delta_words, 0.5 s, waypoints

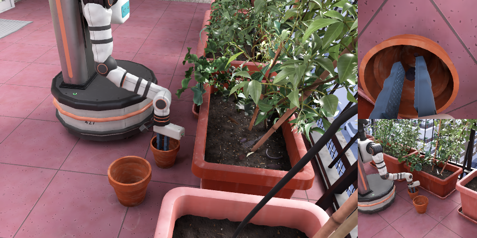R -49 816 1029, -2 99 -14, -84 6 54, 23. Camera 905, 2 55 84, 100 -3 0

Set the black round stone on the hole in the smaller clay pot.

R right 1 down 48 ccw 1 tipright 1 close 10
